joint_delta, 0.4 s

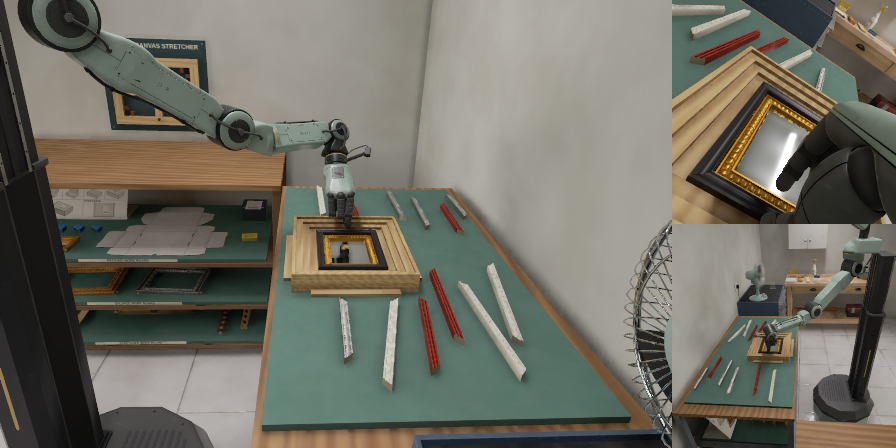R joints -37 49 38 -34 -107 125, 651 270 79, 9 -4 -100, -2 -100 4, 12, tips 20 34 149, 21 78 150, 8 52 87, -13 48 79. Torso joints 721. Base. Camera 539 -973 614, 6 91 -40, 100 -5 4

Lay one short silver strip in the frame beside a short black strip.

R518414699457459350499t500500500i500499500m500500502r500500500 B500500500
